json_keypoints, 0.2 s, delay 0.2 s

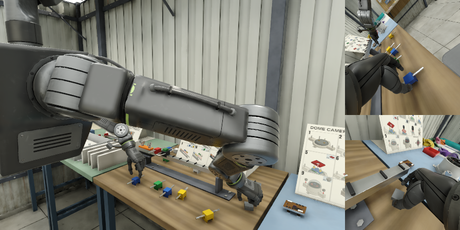R 582 -335 35, 37 17 -91, 43 -90 0, 30, tips 13 10 104, 13 68 106, 5 37 63, -8 34 55, -18 33 50. L 433 114 46, 0 0 -100, -5 100 0, 27, tips 12 -12 104, 12 -67 106, 5 -37 62, -8 -34 55, -18 -32 50. Base. Camera -89 -552 454, 75 64 -17, 65 -76 -1
{"right": {"points": [538.1, -355.7, 144.3, 571.7, -312.0, 34.8, 593.1, -357.4, 34.8], "thumb": [12.8, 9.7, 104.4], "index": [13.1, 68.4, 105.6], "middle": [5.2, 36.6, 62.5], "ring": [-8.4, 33.9, 55.2], "little": [-18.3, 33.2, 49.9]}, "left": {"points": [433.4, 114.4, 166.1, 432.4, 137.5, 46.0, 434.5, 90.5, 46.2], "thumb": [12.3, -12.3, 104.4], "index": [12.4, -66.9, 105.6], "middle": [5.2, -36.8, 62.5], "ring": [-8.4, -33.7, 55.3], "little": [-18.0, -32.4, 50.2]}, "base": [0.0, 0.0, 0.000]}

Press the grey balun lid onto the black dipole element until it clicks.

{"right": {"points": [536.9, -356.2, 126.6, 573.0, -317.6, 17.0, 590.2, -353.4, 17.3], "thumb": [12.8, 17.4, 104.4], "index": [13.1, 60.0, 105.6], "middle": [5.0, 36.5, 61.9], "little": [-17.9, 33.3, 49.3]}, "left": {"points": [433.6, 114.5, 166.0, 432.6, 137.4, 45.9, 434.7, 90.7, 46.1], "thumb": [12.5, -12.8, 104.4], "index": [12.3, -66.5, 105.6], "middle": [5.7, -36.6, 62.0], "ring": [-8.7, -34.0, 54.5], "little": [-17.8, -32.3, 50.3]}, "base": [-0.1, -0.1, 0.000]}
